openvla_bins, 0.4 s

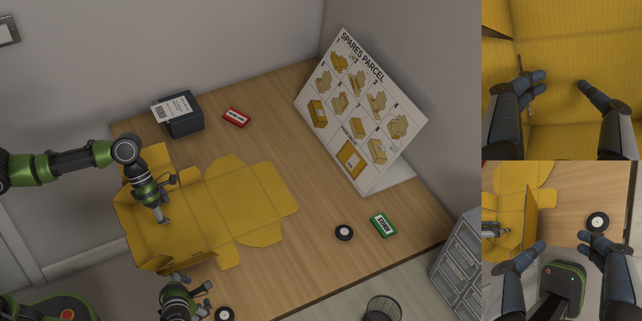R -109 314 1356, 23 7 97, 55 82 -19, 48, tips 0 -33 145, 12 32 147, -12 31 147. L -216 139 1606, 26 51 82, 25 78 -57, 47, tips 0 33 146, 12 -32 147, -12 -31 147. Base. Camera 2121, 0 -63 -78

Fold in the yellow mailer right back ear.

165 108 140 123 109 141 98 128 128 128 128 128 128 128 128 128 127 133 115 126 127 124 179 128 144 126 128 117 128 128 111 127 128 128 128
